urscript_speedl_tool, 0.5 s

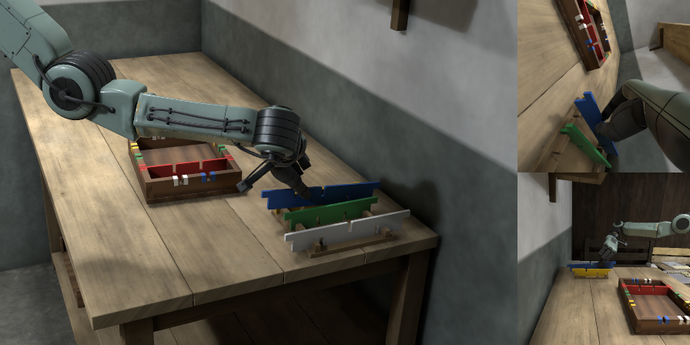R 99 587 1142, 51 82 26, -34 -8 94, 0, tips 19 45 149, 22 65 150, 8 53 81, -13 49 72. Base. Camera 662, 1 44 90, 100 -3 0

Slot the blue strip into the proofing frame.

speedl(in_tool([-0.001, 0.090, -0.063, 0.16, -0.04, 0.26]), a=5)
rq_move(255)
set_thumb([0.000, 0.000, 0.000])
set_index([0.000, 0.000, 0.000])
set_middle([0.000, 0.002, -0.006])
set_ring([0.000, 0.002, -0.006])
set_base([0.000, 0.000, 0.000])
